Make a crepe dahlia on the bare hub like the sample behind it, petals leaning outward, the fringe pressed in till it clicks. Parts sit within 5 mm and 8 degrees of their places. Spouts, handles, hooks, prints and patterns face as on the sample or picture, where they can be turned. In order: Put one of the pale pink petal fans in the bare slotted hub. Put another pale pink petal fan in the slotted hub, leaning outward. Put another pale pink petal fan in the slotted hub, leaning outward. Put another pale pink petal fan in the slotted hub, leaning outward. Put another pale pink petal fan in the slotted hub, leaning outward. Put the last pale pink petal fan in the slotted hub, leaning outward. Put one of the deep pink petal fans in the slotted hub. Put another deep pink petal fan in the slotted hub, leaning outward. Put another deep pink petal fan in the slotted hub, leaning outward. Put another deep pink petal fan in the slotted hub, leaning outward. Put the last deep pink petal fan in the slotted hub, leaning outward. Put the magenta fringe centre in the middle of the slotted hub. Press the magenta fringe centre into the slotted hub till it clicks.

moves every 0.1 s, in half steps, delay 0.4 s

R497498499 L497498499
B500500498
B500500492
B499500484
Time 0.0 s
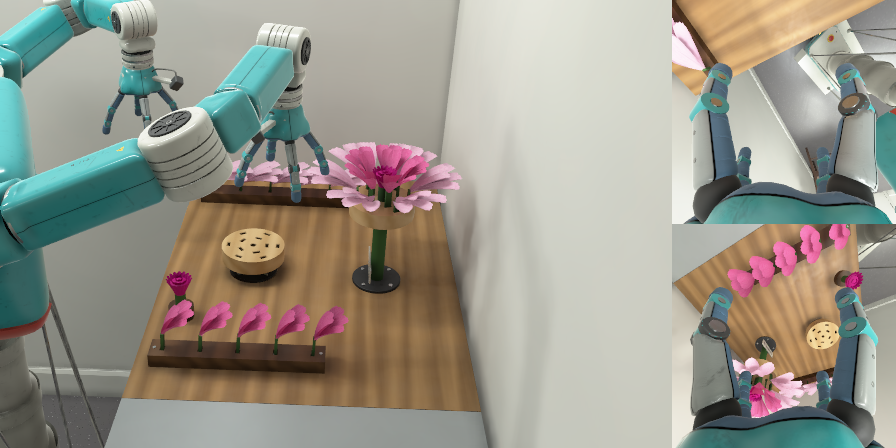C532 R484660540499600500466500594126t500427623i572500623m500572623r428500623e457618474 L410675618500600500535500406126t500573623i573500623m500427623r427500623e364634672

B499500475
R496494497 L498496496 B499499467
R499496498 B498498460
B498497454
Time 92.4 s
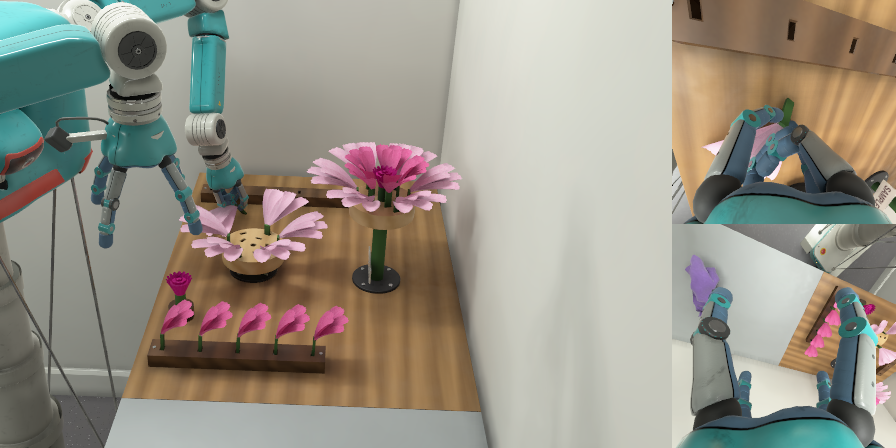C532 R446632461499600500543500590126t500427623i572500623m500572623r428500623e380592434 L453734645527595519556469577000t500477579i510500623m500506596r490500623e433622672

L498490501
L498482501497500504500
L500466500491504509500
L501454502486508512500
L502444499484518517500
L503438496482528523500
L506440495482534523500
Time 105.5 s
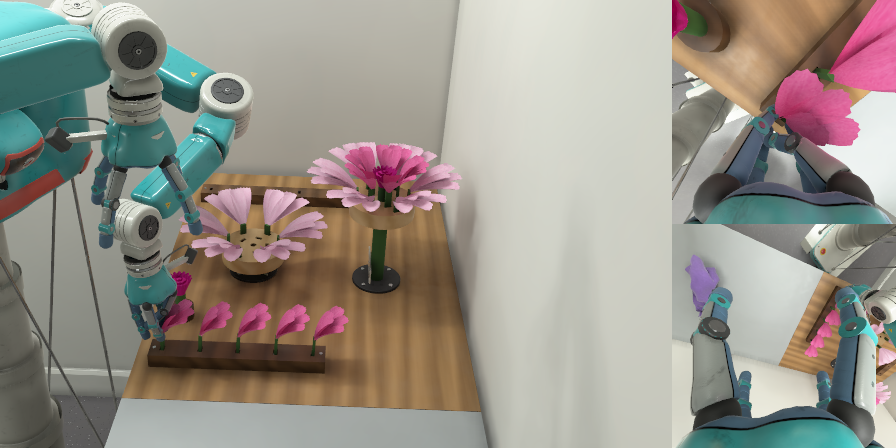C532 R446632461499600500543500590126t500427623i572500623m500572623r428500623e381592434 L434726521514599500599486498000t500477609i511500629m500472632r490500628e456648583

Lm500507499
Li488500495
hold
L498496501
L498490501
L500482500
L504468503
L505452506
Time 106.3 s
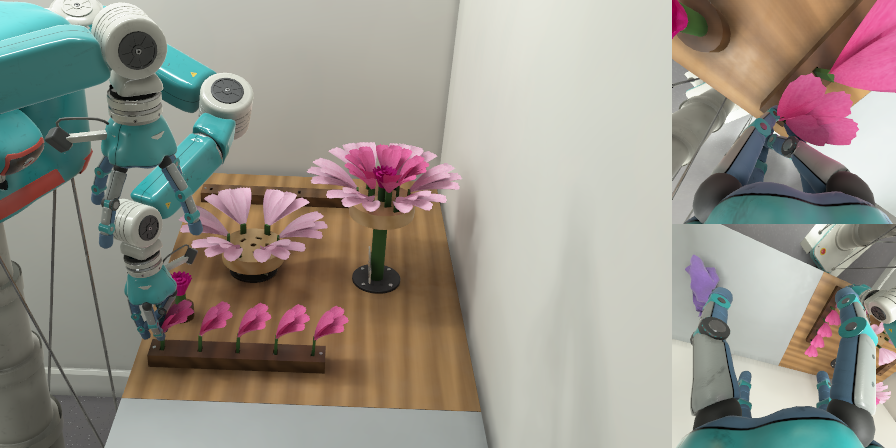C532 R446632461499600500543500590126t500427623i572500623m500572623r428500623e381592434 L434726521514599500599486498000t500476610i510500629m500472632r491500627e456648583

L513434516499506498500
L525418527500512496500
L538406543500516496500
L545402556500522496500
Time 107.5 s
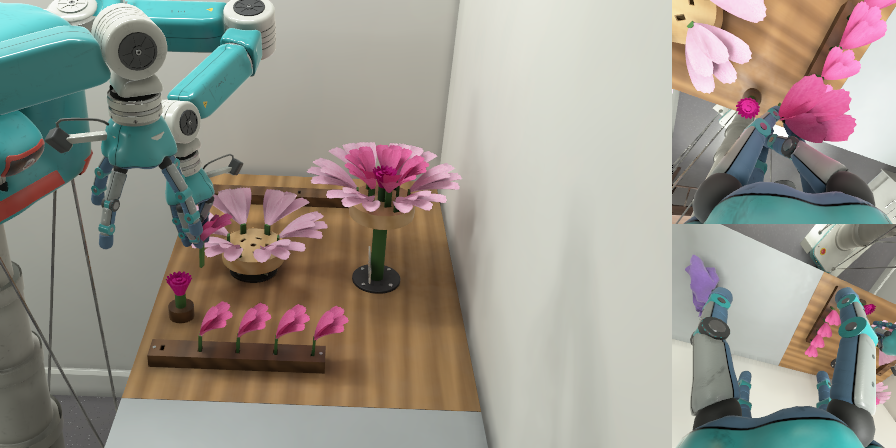C532 R446632461499600500543500590126t500427623i572500623m500572623r428500623e381592435 L453689552517598491587481455000t500476610i510500629m500472632r492500627e463618624

L540510594500550500500
L530528572500544500500
L518552543500536500500e489510517
L507570519500528500500e509522495
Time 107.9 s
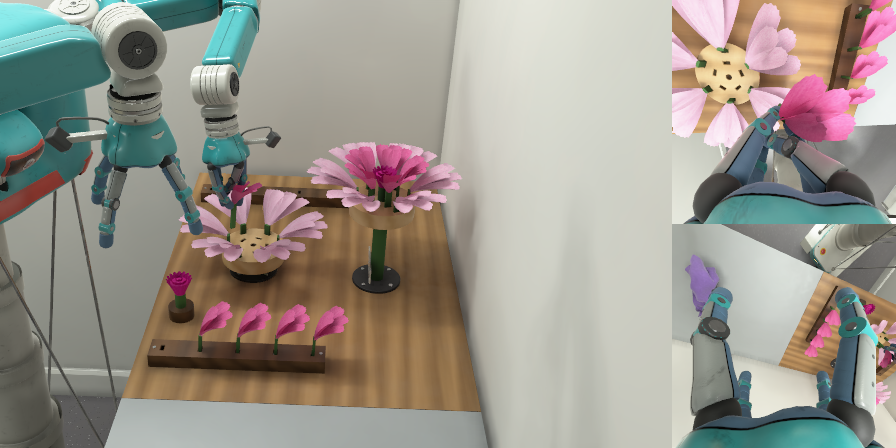C532 R446632461499600500543500590126t500427623i572500623m500572623r428500623e381592435 L464687578512598485561481423000t500476610i510500629m500472632r492500627e449611653

L502574504500520500500
L500564500500516500500
L498544501499512498500
L498526501501506497500
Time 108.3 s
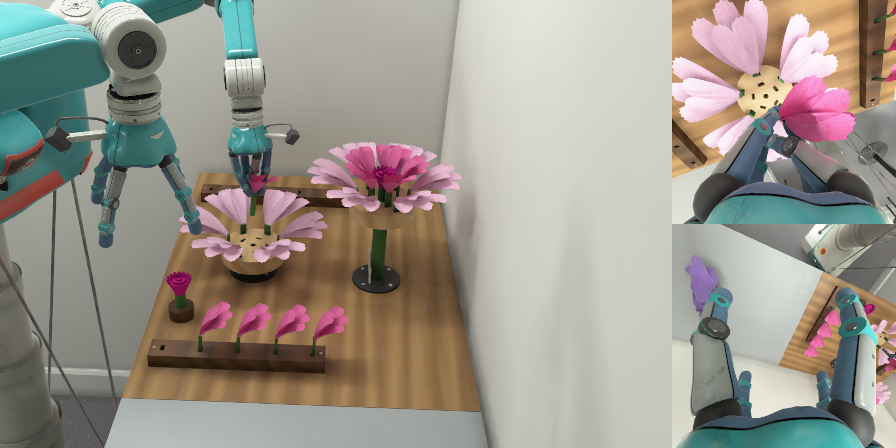C532 R446632461499600500543500590126t500427623i572500623m500572623r428500623e380592434 L468696588507598482540481411000t500476610i510500629m500472632r492500627e445613659

L498512501502502499500
hold
hold
hold
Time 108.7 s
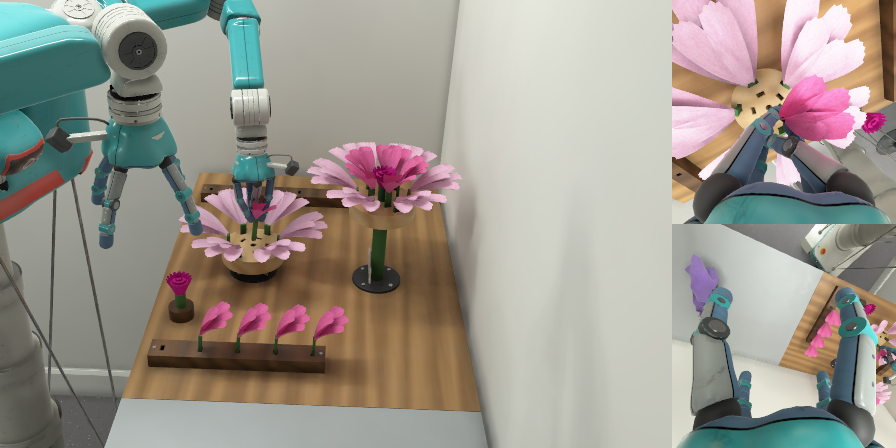C532 R446632461499600500543500590126t500427623i572500623m500572623r428500623e380592434 L469709588506598482530481407000t500476610i510500629m500472632r492500627e448618657

hold
L500500496500500496500
L501502493502500490500
L503504492503500487500
L502504495501500488500
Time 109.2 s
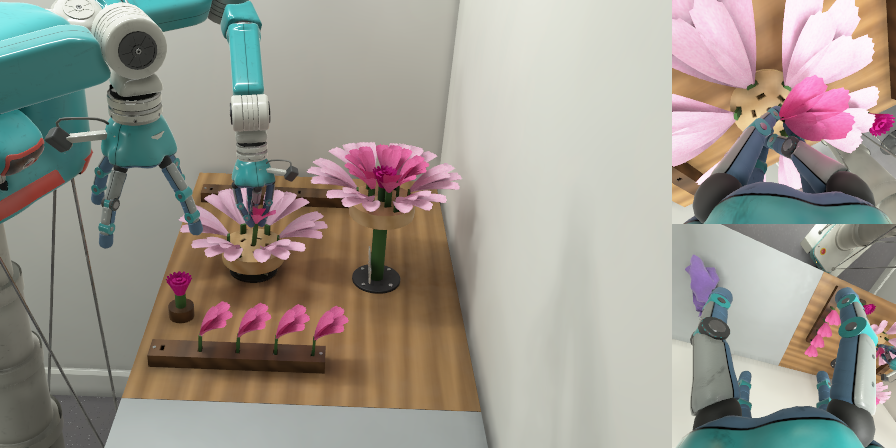C532 R446632461499600500543500590126t500427623i572500623m500572623r428500623e380592434 L469710588506598482530481406000t500476610i510500628m500472632r492500627e448619657

L498506496
L496508500
L496508502
L496506502
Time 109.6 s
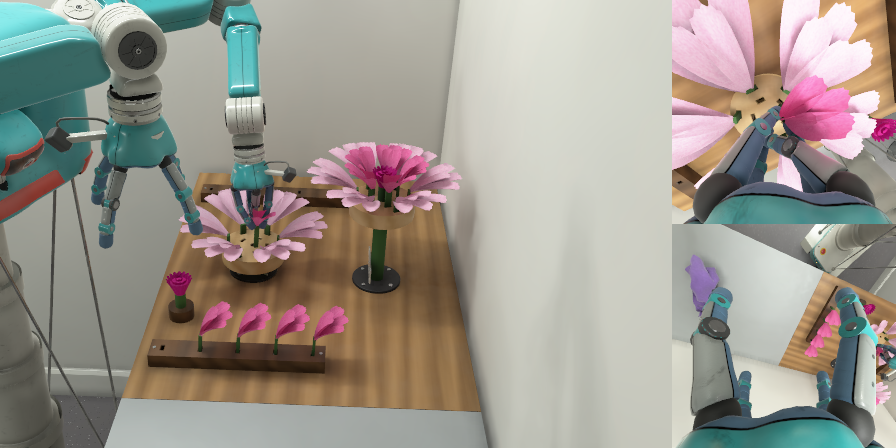C532 R446632461499600500543500590126t500427623i572500623m500572623r428500623e381592434 L470711587512598484528481406000t500476610i510500628m500472632r492500627e449620655

L496506502
L498508501
L500506500
hold
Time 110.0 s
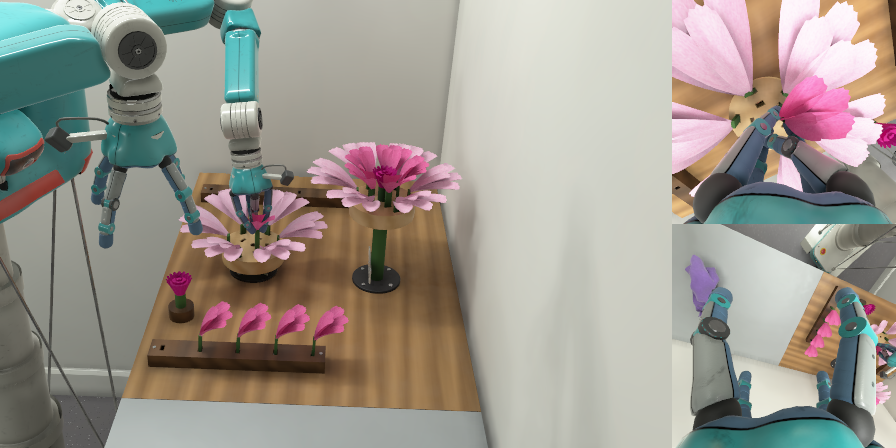C532 R446632461499600500543500590126t500427623i572500623m500572623r428500623e381592434 L469713587514598483528480406000t500476610i510500628m500472632r492500627e450621655

L498500501
hold
hold
L498502501
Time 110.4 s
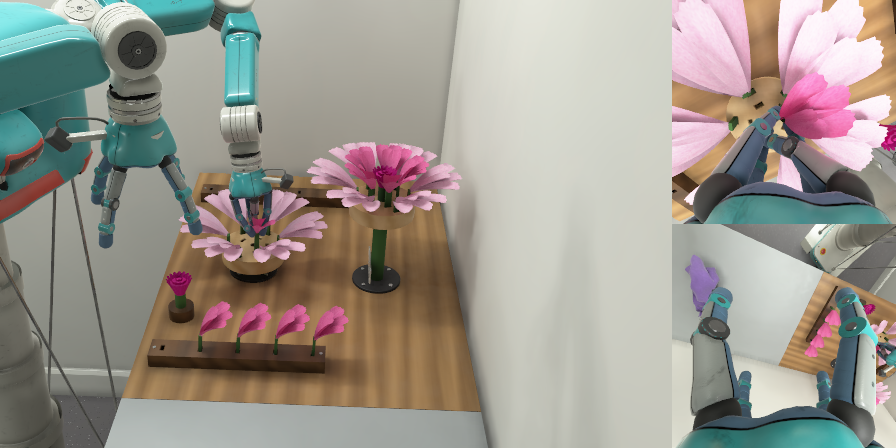C532 R446632461499600500543500590126t500427623i572500623m500572623r428500623e381592434 L469714586514598483528480406000t500476610i510500628m500472632r492500627e450622655

L498506501
L498512501
L498516501
L498516501
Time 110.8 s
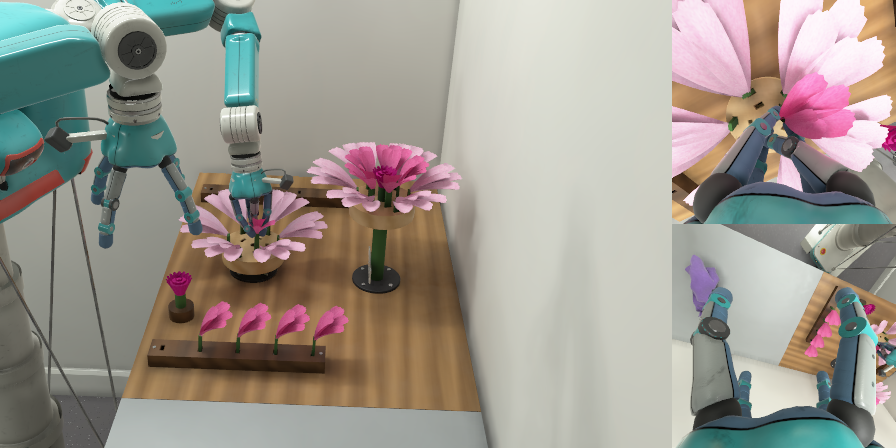C532 R446632461499600500543500590126t500427623i572500623m500572623r428500623e381592434 L469715586514598483528480406000t500476610i510500628m500472632r492500627e450623655

L498512501
hold
hold
hold
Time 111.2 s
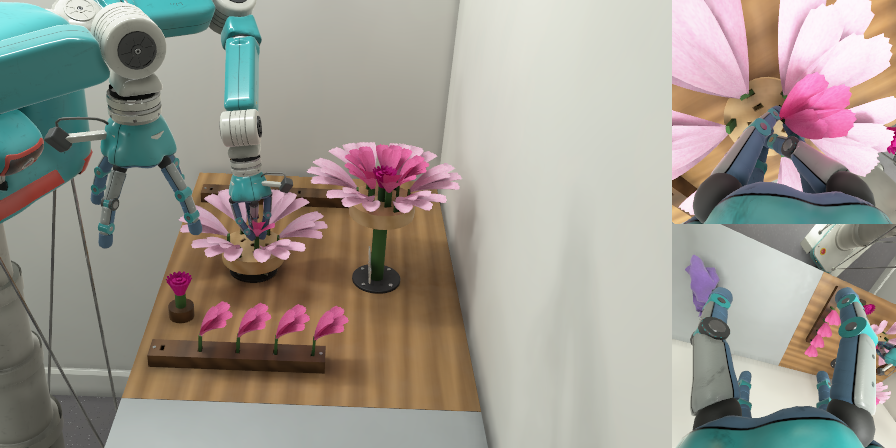C532 R446632461499600500543500590126t500427623i572500623m500572623r428500623e381592434 L469717586514598483528480406000t500476610i510500628m500472632r493500627e450624654

Lt500499500i509500502m500511499r488500504
Li510500503r486500505
Lt500500499i511500503m500510498r485500505
Li505500501r494500502
L498492505t500499498m500507498r501500500
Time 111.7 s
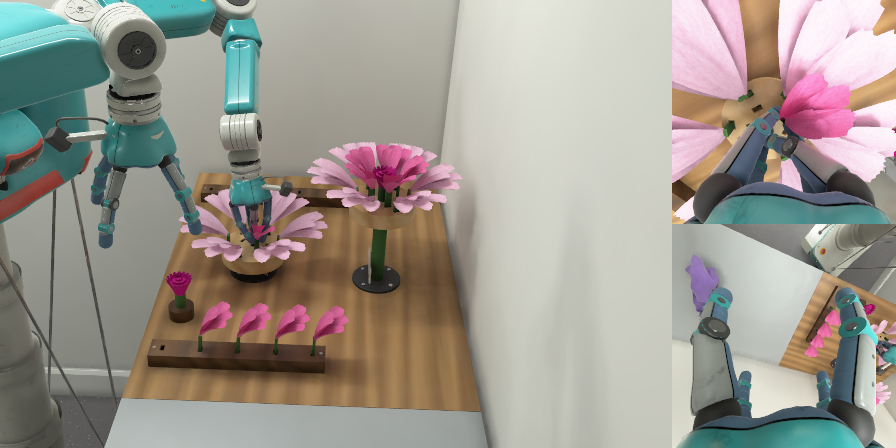C532 R446632461499600500543500590126t500427623i572500623m500572623r428500623e381592434 L469718587514598483528480406000t500477610i511500629m500472632r492500627e450625654

L497486508t500498497i501500500m500504499r504500499
L496468513t500500499i502500500m500504499
L494448514500500504500t500500499
L493428508499496507500t500500501
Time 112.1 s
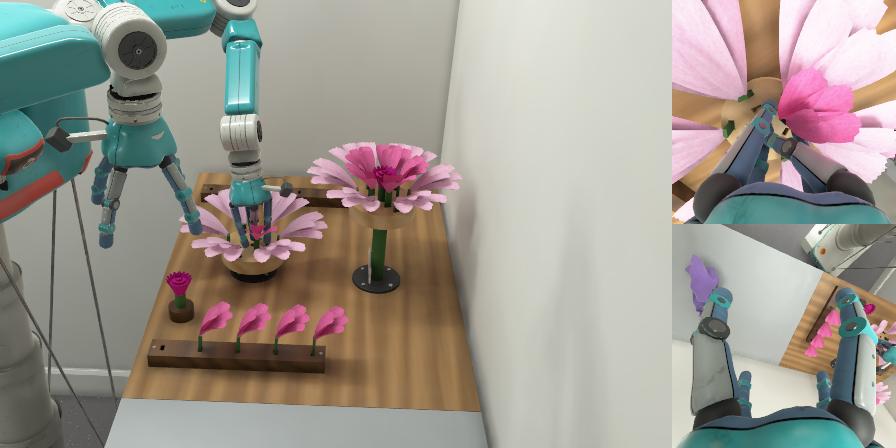C532 R446632461499600500543500590126t500427623i572500623m500572623r428500623e381592434 L469719587514598483528480406000t500478610i519500631m500473632r479500632e450625654

L491416496498490510500t500499500i503500501
L483426468498476510500t500499500m500505499
L476446440500462509500t500500499m500504499
L468470411503448505500i504500501m500505499
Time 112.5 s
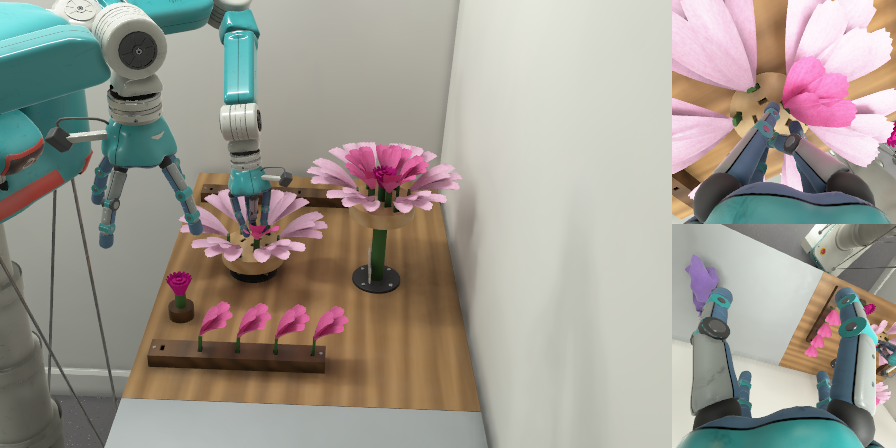C532 R446632461499600500543500590126t500427623i572500623m500572623r428500623e381592434 L468711589512598483529480406000t500478609i515500630m500474631r483500631e447618658

L461490390504436503500t500501500i502500500m500503499e566526396
L456500381504430503500m500503499e565534374
L456504381503430501500i501500500e555538362
L454512384501434502500t500499500i502500500m500503499
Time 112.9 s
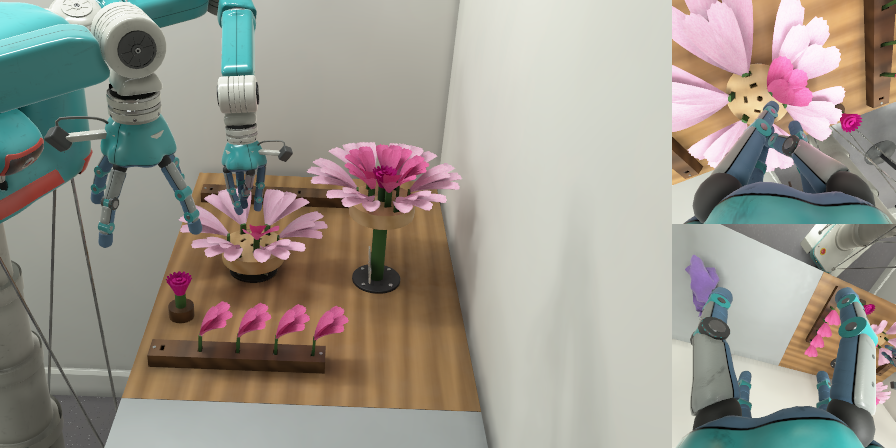C532 R446632461499600500543500590126t500427623i572500623m500572623r428500623e381592434 L464697580509598485550482415000t500477610i518500631m500474631r483500631e452616651

L449522389501438502500t500500501
L447540397501446502500t500499500
L447554406500454500500t500501500i503500501
L451566417498462501500
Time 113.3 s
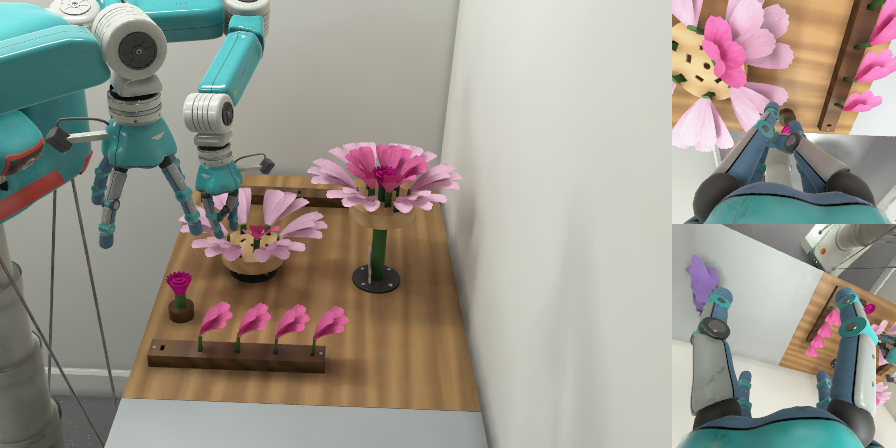C532 R446632461499600500543500590126t500427623i572500623m500572623r428500623e380593435 L454698552513599493587485454000t500478610i516500631m500475630r483500631e463624622

L458570427498470501500t500501500
L472566445500478500500t500500499i504500501
L487556462499486498500t500500501
L499540476t500499500m500503500
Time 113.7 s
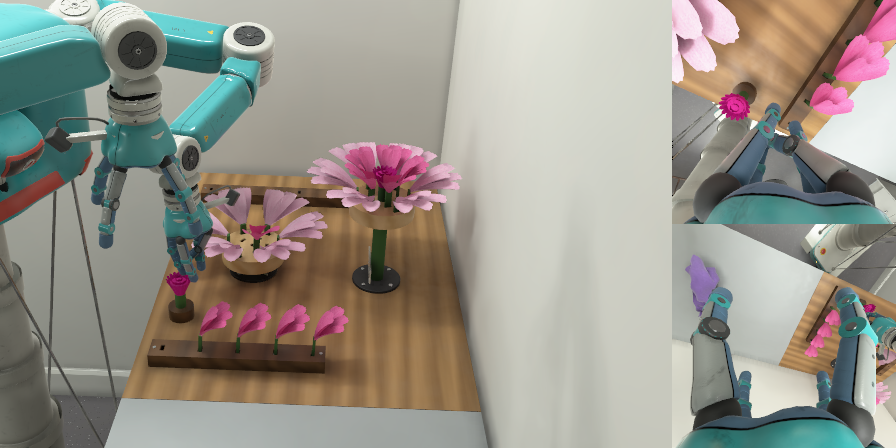C532 R446632461499600500543500590126t500427623i572500623m500572623r428500623e381593435 L445708533514599498598486484000t500477610i515500630m500474630r483500631e462637596

L503524489t500500501
L503510496
hold
L498498501t500500499
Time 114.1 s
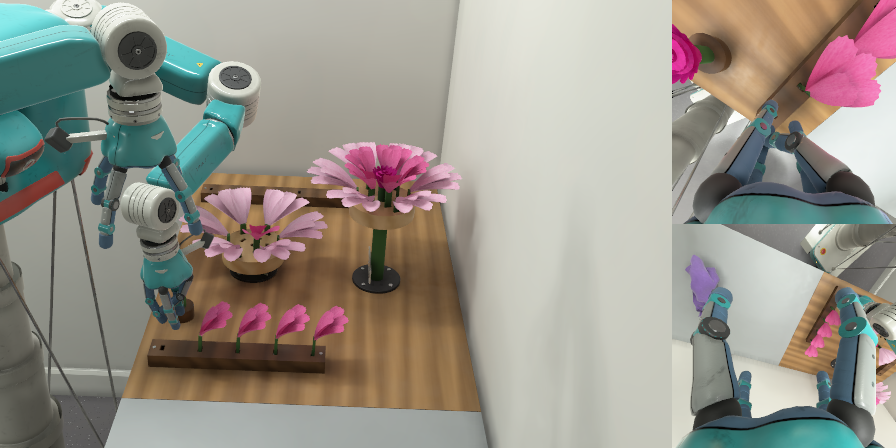C532 R446632461499600500543500590126t500427623i572500623m500572623r428500623e381593435 L441722522514599500599486498000t500478610i520500631m500475630r482500631e457647586

hold
Lt500501500
L508498503t500500501
L517500502t500499500
L529504503t500499500
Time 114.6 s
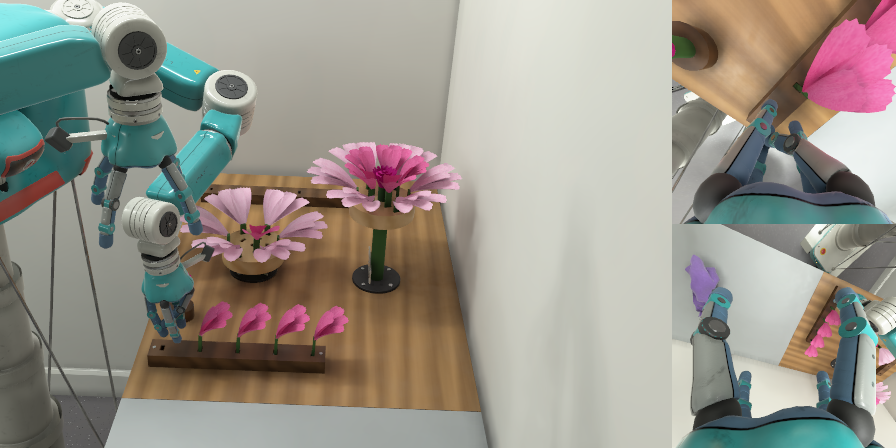C532 R446632461499600500543500590126t500427623i572500623m500572623r428500623e381593435 L441724521514599500599486498000t500478610i520500631m500474631r482500631e457648585

L535506502
L530506502
L521504502
L513500503
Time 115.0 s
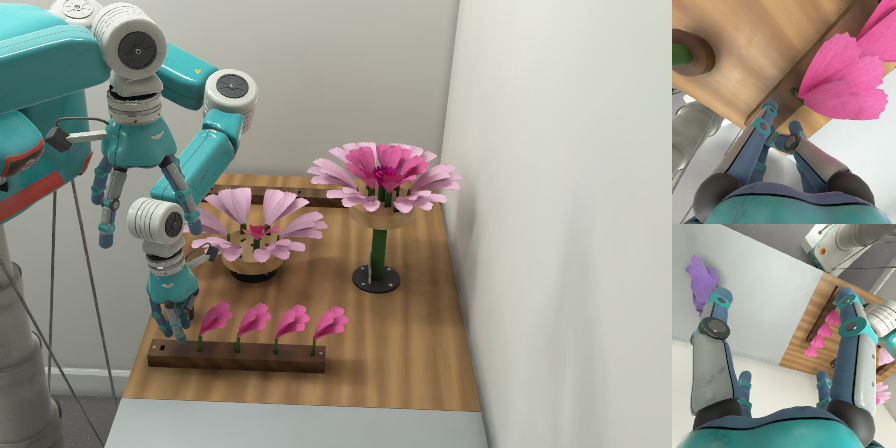C532 R446632461499600500543500590126t500427623i572500623m500572623r428500623e381593435 L445725521514599500599486498000t500478610i520500631m500475631r482500631e457648586

hold
Lt500500499
hold
Lt500501500i506500501m500505499r494500500
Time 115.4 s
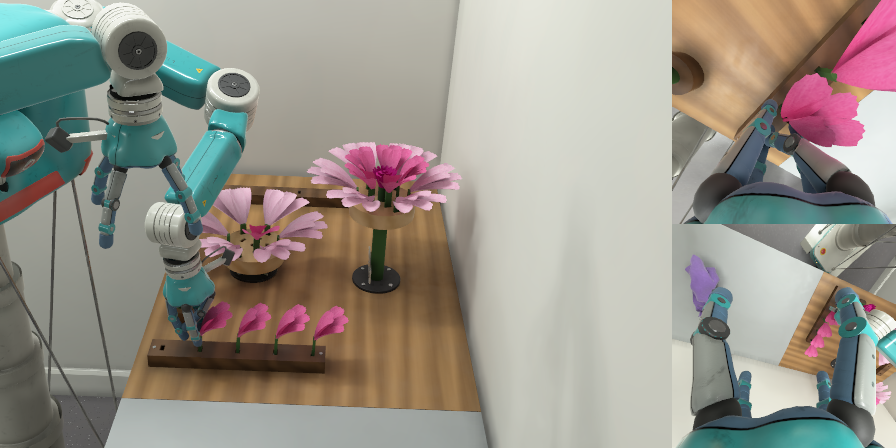C532 R446632461499600500543500590126t500427623i572500623m500572623r428500623e381593435 L450726522514599500599486498000t500478610i520500631m500475631r482500631e458648588

Lt500499500r501500499
Li498500500m500506500r509500497
Li488500497r514500495
Lt500498499i487500497r514500495
Li488500497m500507499r514500494
Li490500497r513500494
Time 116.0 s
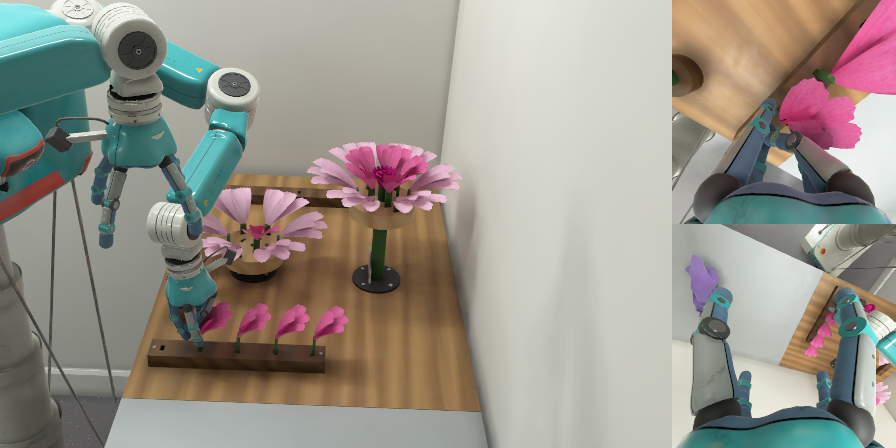C532 R446632461499600500543500590126t500427623i572500623m500572623r428500623e381593435 L450726522514599500599486498000t500478611i524500632m500475631r483500630e458648588

Li490500496r513500494
Lt500497498m500508499
Li492500497r513500494
hold
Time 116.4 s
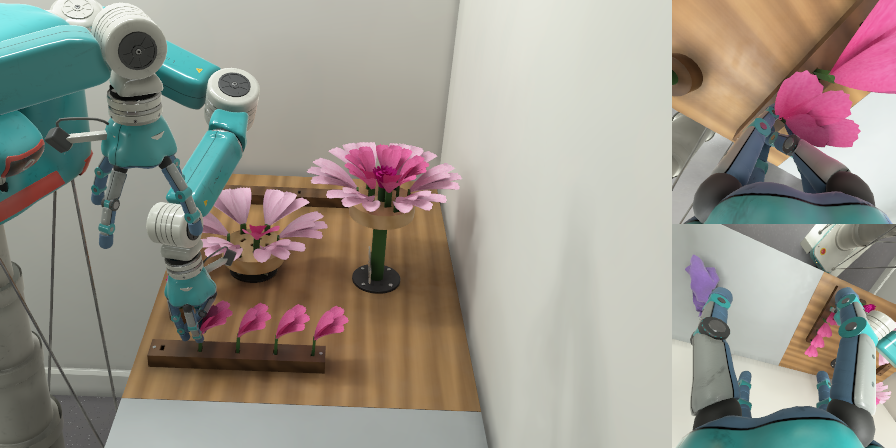C532 R446632461499600500543500590126t500427623i572500623m500572623r428500623e381593435 L450726521514599500599486498000t500479612i512500630m500474632r490500628e458648588

hold
L498490501i491500497
L498482501
L501470502
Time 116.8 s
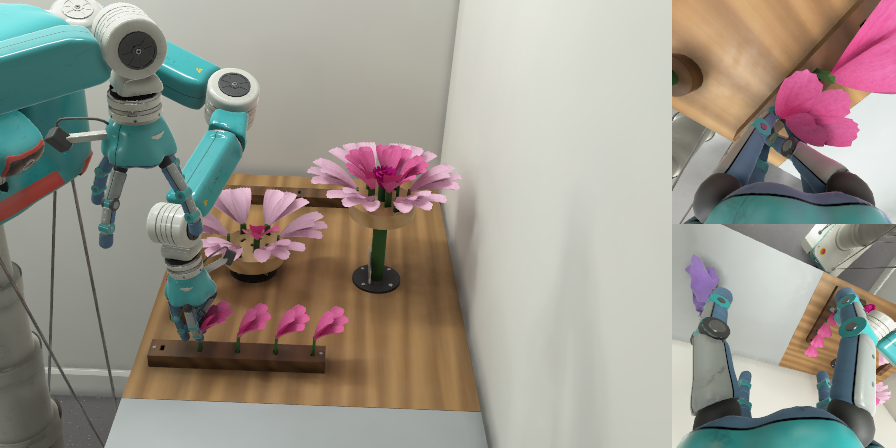C532 R446632461499600500543500590126t500427623i572500623m500572623r428500623e381593435 L450726522514599500599486498000t500478612i512500629m500473632r491500627e458648588

L502456504
L506438512
L509424522501498497500
L516410535500498496500
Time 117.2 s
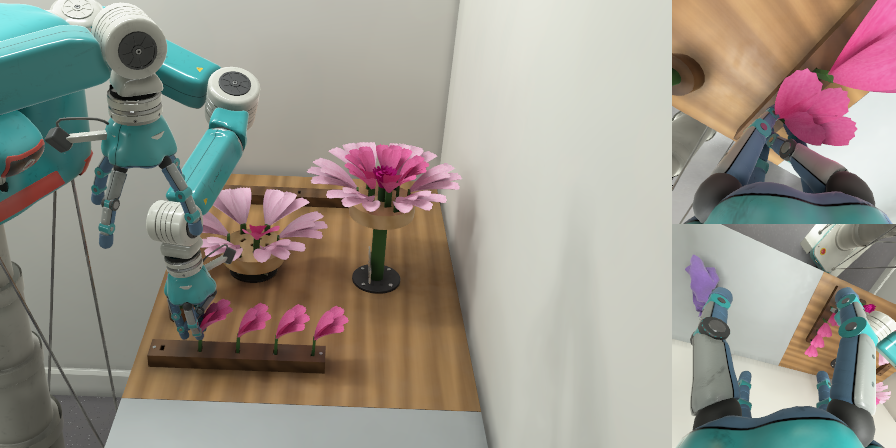C532 R446632461499600500543500590126t500427623i572500623m500572623r428500623e381593435 L450723522514599500599486498000t500478612i512500629m500473632r492500627e459646588

L520404548500498496500e519434551
L524410564500498496500e517434568
L526422577500500496500e512440579
L527444592501500497500
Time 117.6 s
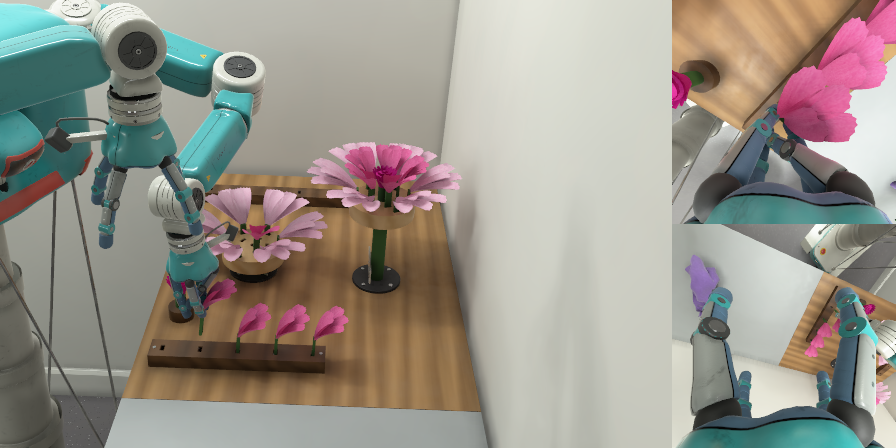C532 R446632461499600500543500590126t500427623i572500623m500572623r428500623e381593435 L453708526516599500599484499000t500478612i512500630m500473632r493500627e462637594

L531462603
L532476614
L530484619
L531486621
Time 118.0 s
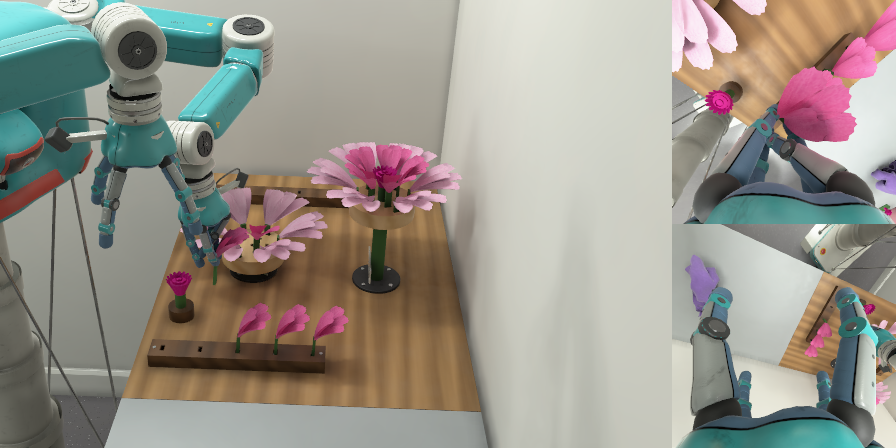C532 R446633461499600500543500590126t500427623i572500623m500572623r428500623e381592434 L458693540519598499598481499000t500478612i512500630m500473632r493500627e465624611

L532486619
L531490612
L525500602
L519518580
